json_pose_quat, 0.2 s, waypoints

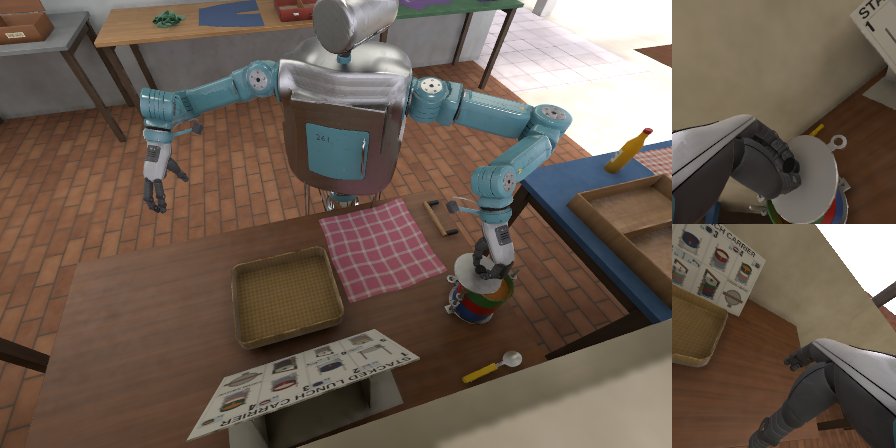R 440 -380 1076, 0 0 -100, 100 0 0, 96, tips 15 -12 123, 21 106 124, 4 106 125. L 444 443 1025, 0 0 -100, -82 -57 0, 16, tips 15 -28 124, 21 -62 125, 4 -57 125. Base. Camera 887 177 1664, -60 -14 -79, -24 97 1
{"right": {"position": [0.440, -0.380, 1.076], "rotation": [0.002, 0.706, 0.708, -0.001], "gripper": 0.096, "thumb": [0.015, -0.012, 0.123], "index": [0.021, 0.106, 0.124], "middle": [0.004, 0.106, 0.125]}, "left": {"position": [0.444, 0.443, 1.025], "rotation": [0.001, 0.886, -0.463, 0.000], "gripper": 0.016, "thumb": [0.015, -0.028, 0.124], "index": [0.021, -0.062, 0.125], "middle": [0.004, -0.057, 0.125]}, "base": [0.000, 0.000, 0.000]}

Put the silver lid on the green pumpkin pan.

{"left": {"position": [0.432, 0.480, 1.024], "rotation": [0.001, 0.885, -0.466, 0.000], "gripper": 0.001, "thumb": [0.015, -0.038, 0.122], "index": [0.021, -0.054, 0.123], "middle": [0.004, -0.055, 0.124]}}
